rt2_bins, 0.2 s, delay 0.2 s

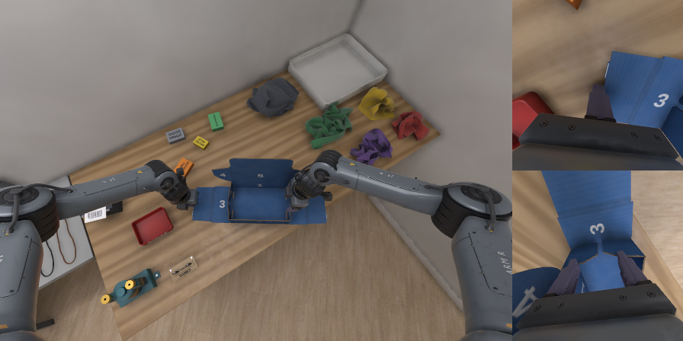R 420 -130 82, 2 14 -99, -100 3 -1, 70. L 421 261 15, 0 -1 -100, -2 -100 1, 0. Base. Head 0 69. Camera 217 0 899, 36 0 -93, 0 -100 0

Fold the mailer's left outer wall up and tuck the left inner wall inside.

0 128 128 128 128 128 128 61 128 127 134 100 128 128 255 128 128 128 128 128
